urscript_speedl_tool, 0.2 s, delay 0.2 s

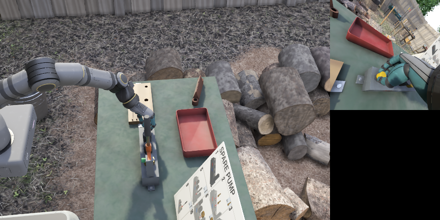R -82 1117 1104, 0 100 0, 91 0 -42, 10, tips 12 26 104, 21 47 105, 5 51 105. Base. Camera 1194, -1 68 73, 100 1 0

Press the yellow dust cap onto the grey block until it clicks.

speedl(in_tool([0.000, -0.001, 0.008, 0.00, 0.00, 0.00]), a=5)
rq_move(255)
set_thumb([0.000, 0.000, 0.000])
set_index([0.003, -0.005, 0.000])
set_middle([0.000, 0.000, 0.000])
set_base([0.000, 0.000, 0.00])
